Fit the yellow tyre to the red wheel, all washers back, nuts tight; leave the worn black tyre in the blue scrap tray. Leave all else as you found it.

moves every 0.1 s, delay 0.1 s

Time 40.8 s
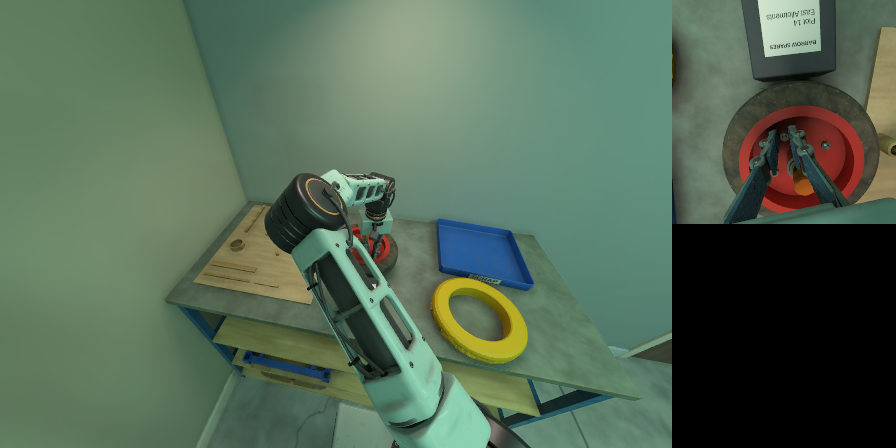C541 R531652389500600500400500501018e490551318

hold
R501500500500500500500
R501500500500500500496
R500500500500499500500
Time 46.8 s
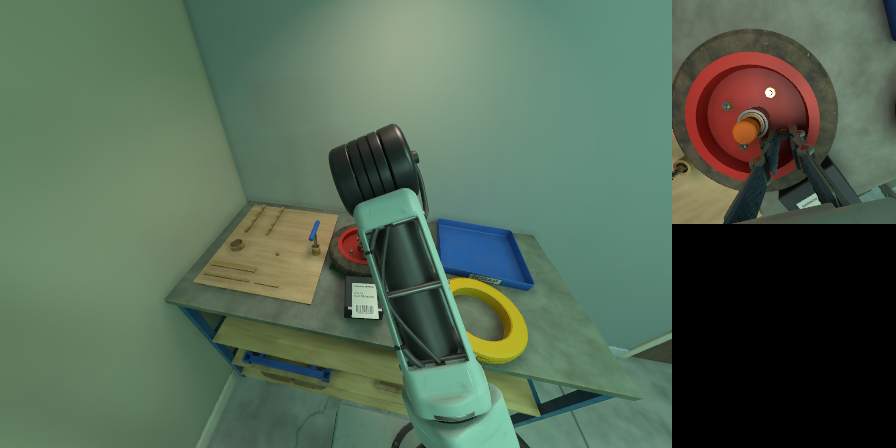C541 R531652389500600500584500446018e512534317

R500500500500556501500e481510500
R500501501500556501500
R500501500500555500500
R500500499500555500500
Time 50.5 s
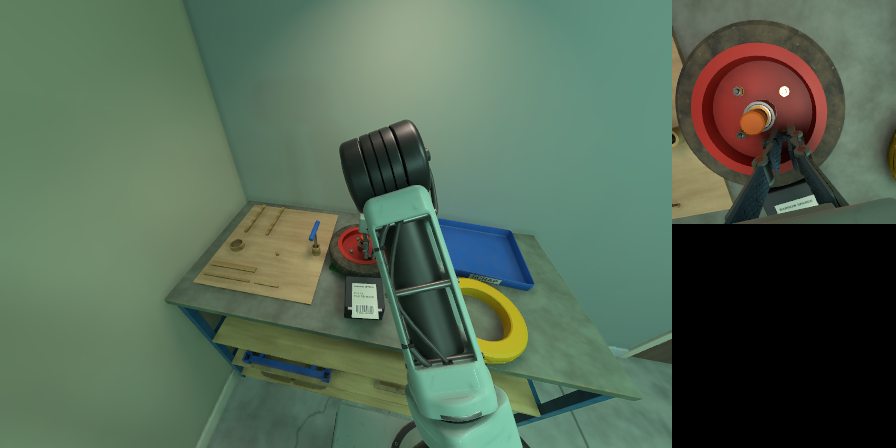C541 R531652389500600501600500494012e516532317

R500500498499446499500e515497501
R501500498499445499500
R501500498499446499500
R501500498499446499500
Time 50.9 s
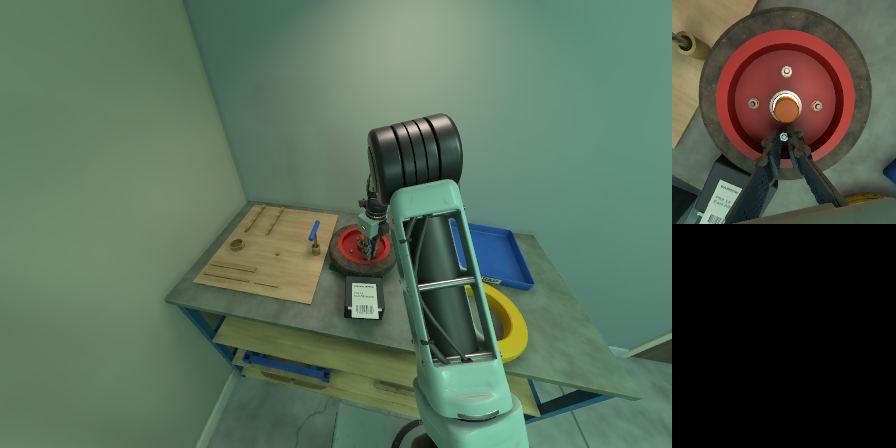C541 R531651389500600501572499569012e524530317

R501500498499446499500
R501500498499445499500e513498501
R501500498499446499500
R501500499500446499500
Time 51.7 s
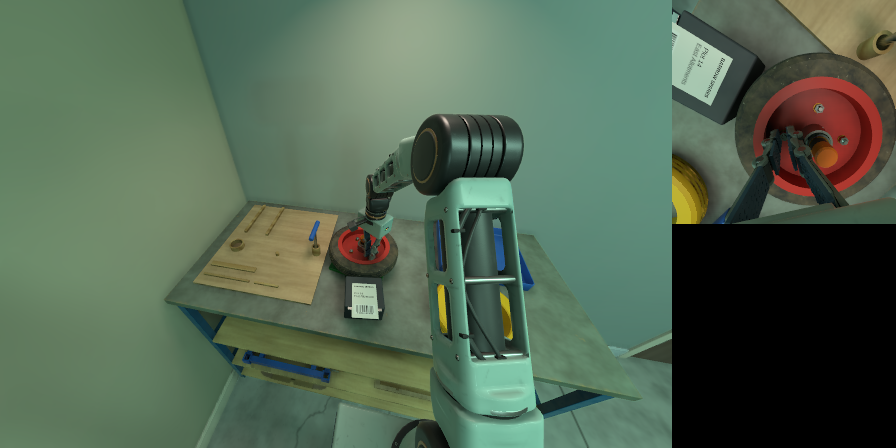C541 R531652389500600500426500567012e538529318

R500498499499468500500
R500496500
R500497500500499500500
hold
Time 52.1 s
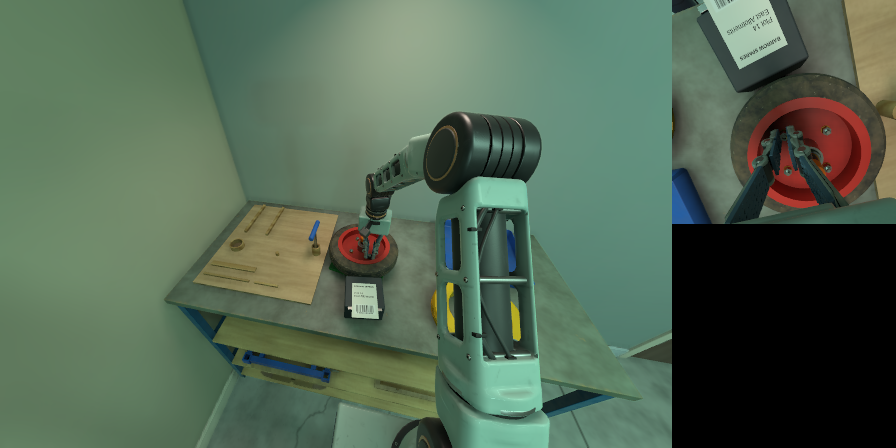C541 R531651388500600500403500525012e542529318

hold
hold
R500486500500510500500
R502473498500523500500
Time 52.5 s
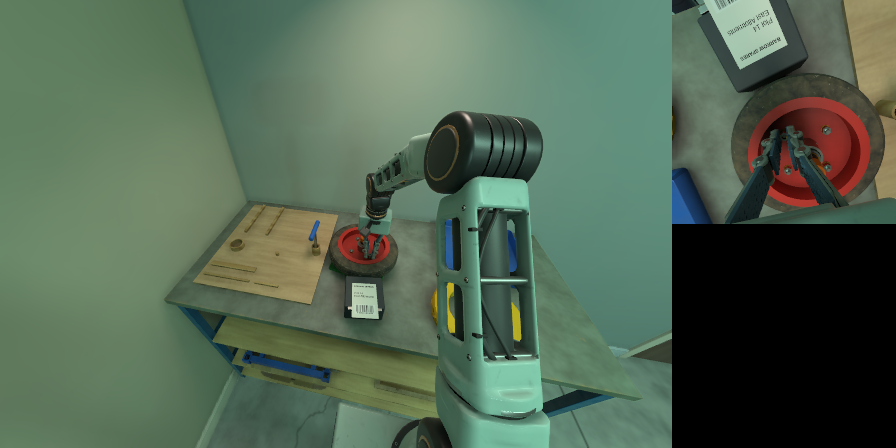C541 R531650388500600500404500527012e542529318

R509475490500537500500
R518486481500547500500
R525494475500552500500
R529498471500554501500
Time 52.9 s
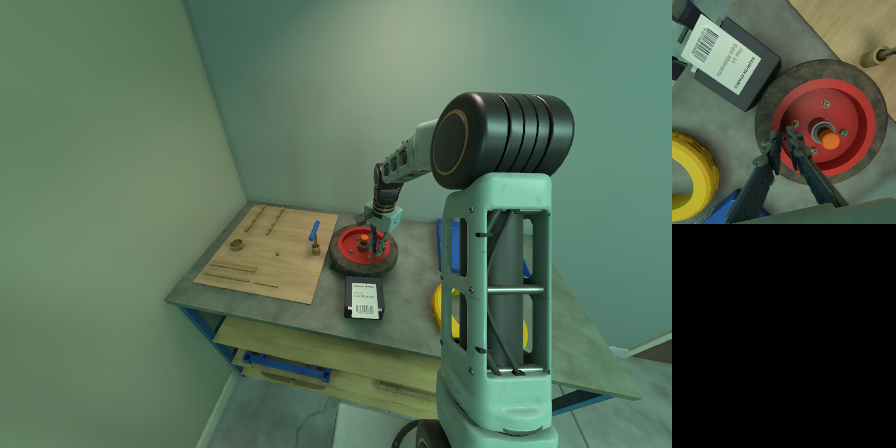C541 R537641383500600501435500576012e540523311

R530500470500554501500
R530501471499554500500
R527504473499554500500e494493489
R522509477499553500500
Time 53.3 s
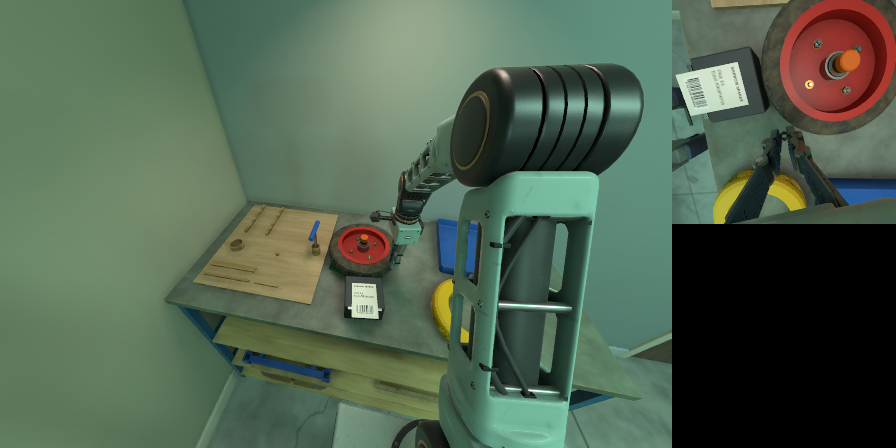C541 R549641370500600501510499599012e540517303

R518517482499553500500
R514523487500553500500
R508530492500552500500
R504535496500553500500
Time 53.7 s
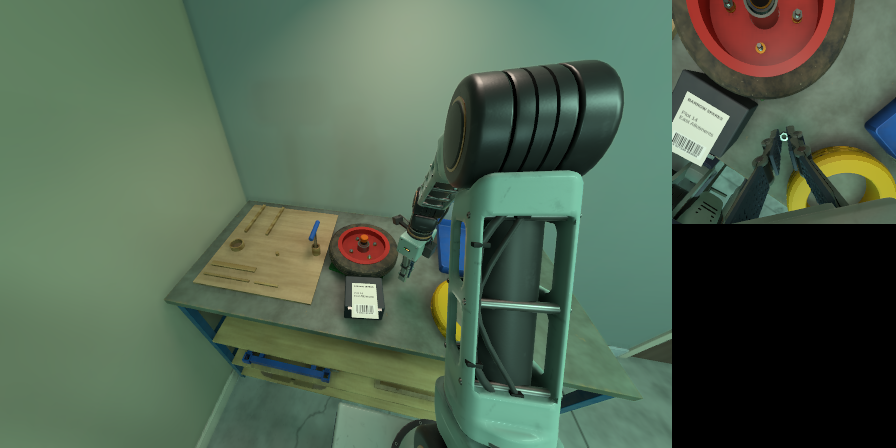C541 R556649363500600500579500562012e537517303

R502539498500553500500e484521527
R500538500500548500500
R500530500500534500500
R500518500501517500500
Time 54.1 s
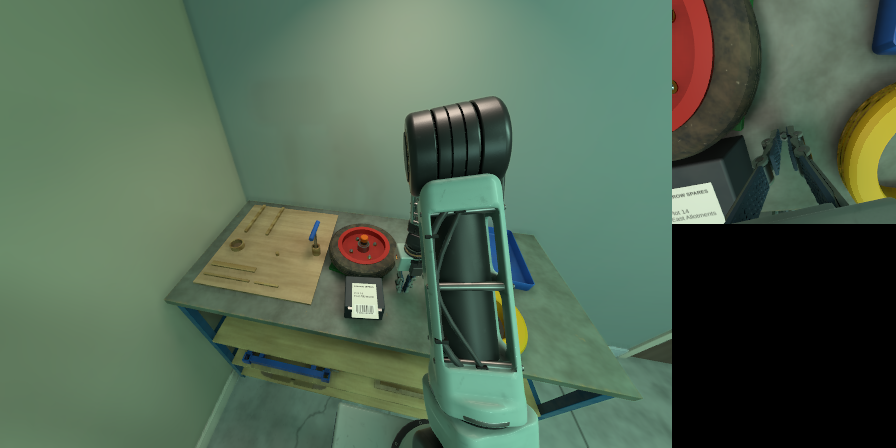C541 R557666362500600499600500493012e532525314

R500509500501507500500
R500504499500502500510
R500502500500500500509
hold
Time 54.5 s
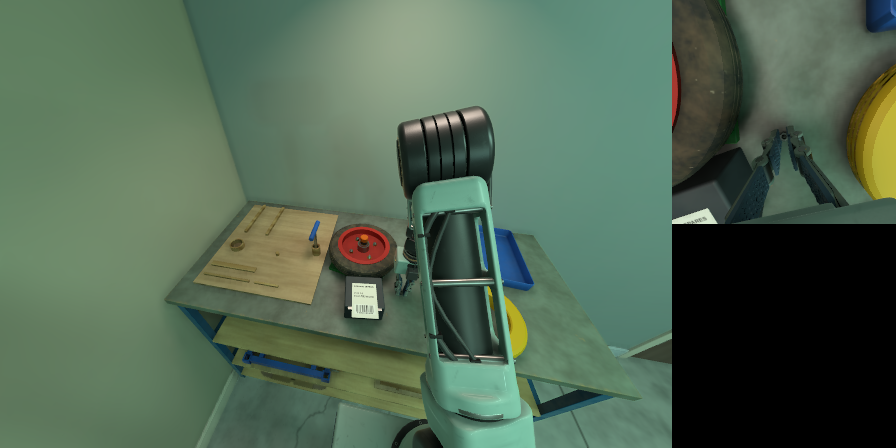C541 R557669362500600500598500482014e531528317

hold
hold
hold
R500487500500506500500
R500471500500516500500
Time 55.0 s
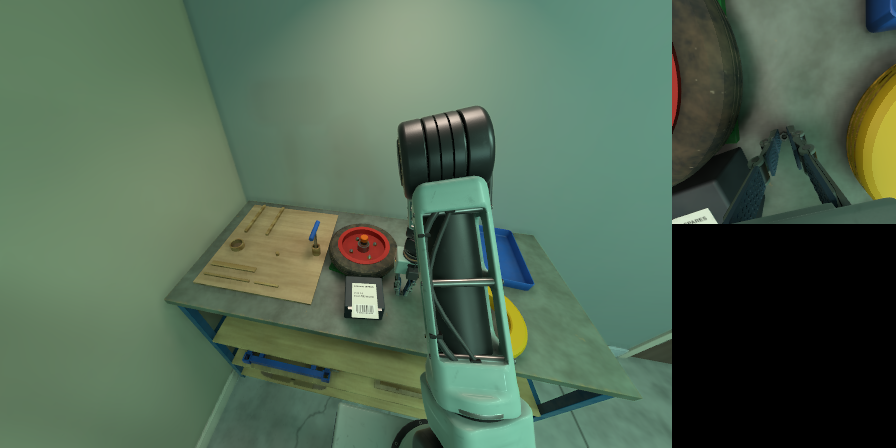C541 R557669362500600500598500482019e531528317

R499455500500529500500
R499448500500539500500
R497447504500546500500
R493451509500549500500
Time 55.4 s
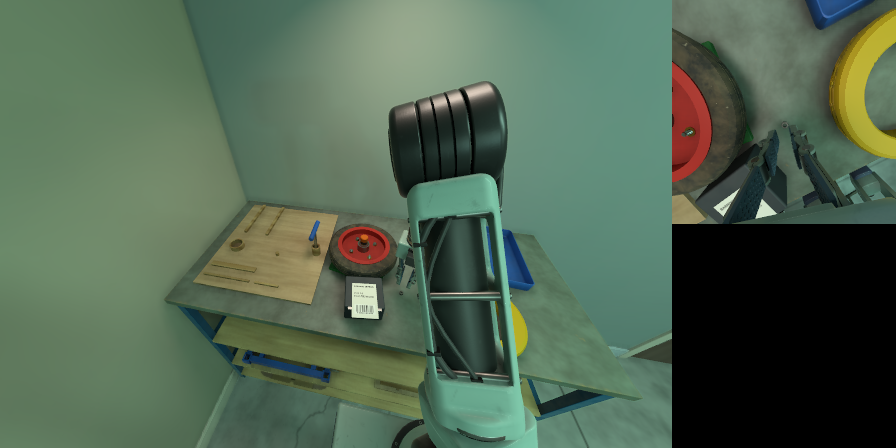C541 R557652362500600501584500446021e525521307

R487461519500550500500e475501493
R480471529500551500500e471512505
R473484538499550500500
R469493543500548501500
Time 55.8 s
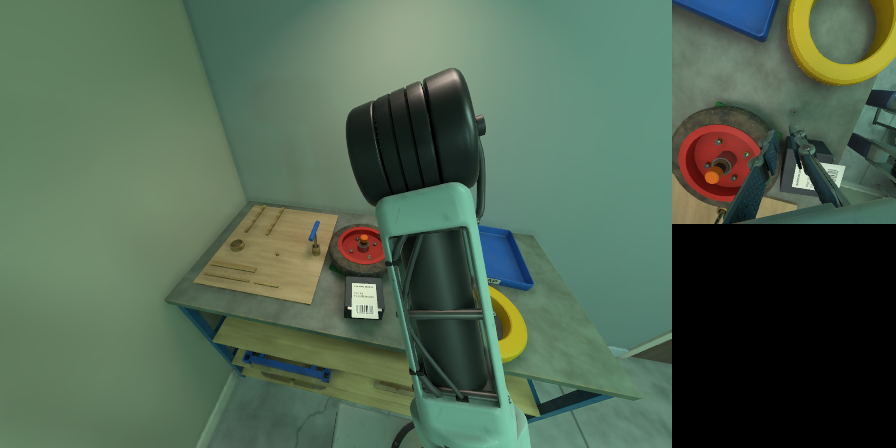C541 R552634370500600501524501403021e515520303

R468499545500547501500
R468500545500545500500
R468501546501545500500
R468501545501545500500
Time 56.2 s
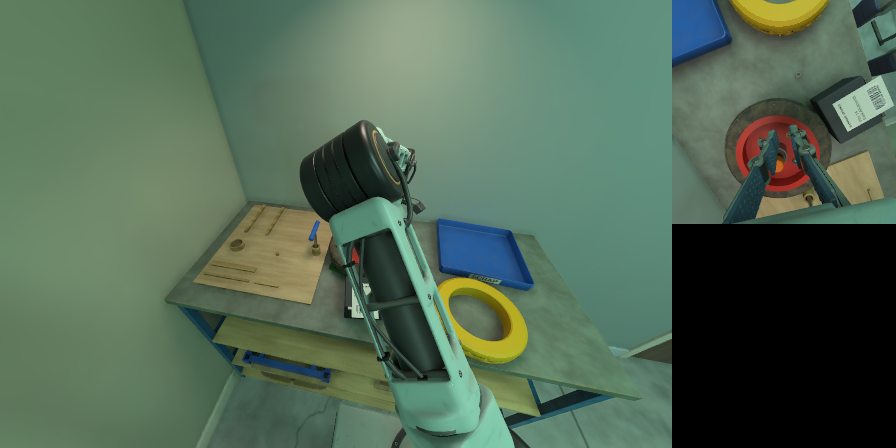C541 R538632389500600499456499410021e504534314

R469503544501546501500
R471508541502547501500e495540525
R480519529502543500500
R489527516501537500500
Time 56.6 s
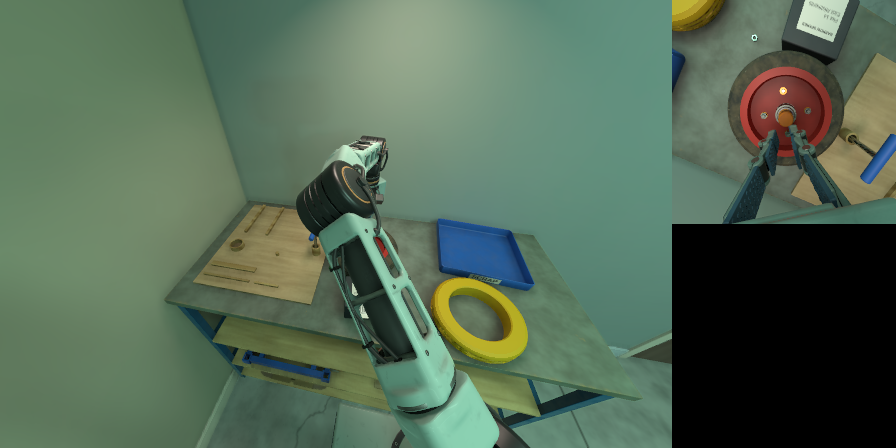C541 R525634408500600499409500459021e501551325

R496520507501524501500
R499508502501510501500
R500501500
hold
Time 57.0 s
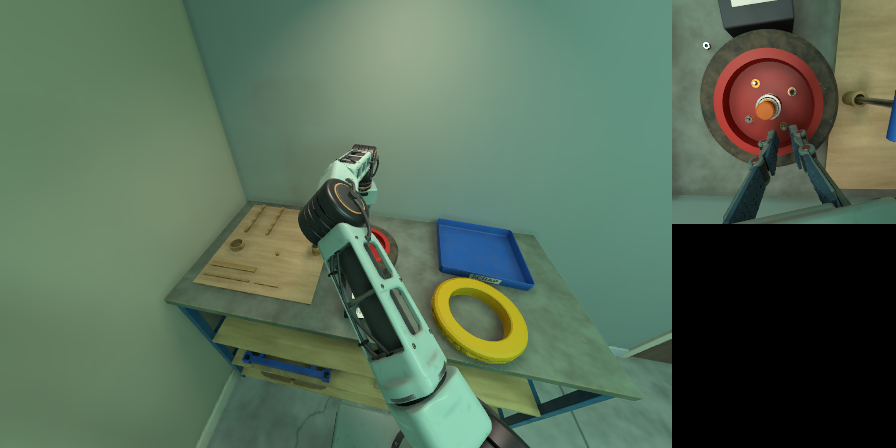C541 R522641412500600499400500494021e500559328

hold
hold
hold
R500506500500480500497
